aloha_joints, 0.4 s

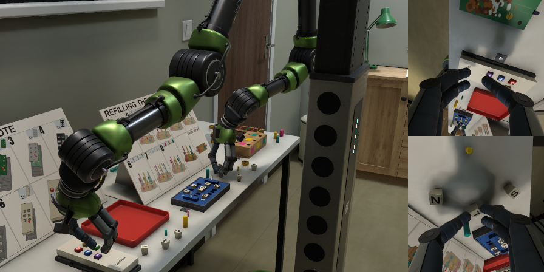R joints -70 -16 95 -34 -67 -72, 223 81 28, -5 34 -94, -93 34 17, 15, tips 0 -17 145, 12 15 146, -12 16 146. L joints 82 30 49 34 -85 110, 202 703 92, -11 -32 -94, 97 15 -17, 18, tips 0 18 146, 12 -17 147, -12 -17 147. Torso joints 762. Base. Camera -381 1338 604, 44 -84 -31, -88 -47 1
[1.429, 0.517, 0.863, 0.590, -1.481, 1.916, 0.14, 0.000, 0.018, 0.146, 0.012, -0.017, 0.147, -0.012, -0.017, 0.147, -1.230, -0.274, 1.650, -0.585, -1.175, -1.250, 0.12, 0.000, -0.017, 0.145, 0.012, 0.015, 0.146, -0.012, 0.016, 0.146, 0.762, 0.000, 0.000, 0.000]

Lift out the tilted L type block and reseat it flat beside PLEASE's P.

[1.429, 0.518, 0.862, 0.590, -1.481, 1.916, 0.14, 0.000, 0.019, 0.146, 0.012, -0.017, 0.146, -0.012, -0.017, 0.147, -1.231, -0.273, 1.649, -0.585, -1.176, -1.250, 0.04, 0.000, -0.014, 0.145, 0.012, 0.012, 0.147, -0.012, 0.008, 0.146, 0.762, 0.000, 0.000, 0.000]
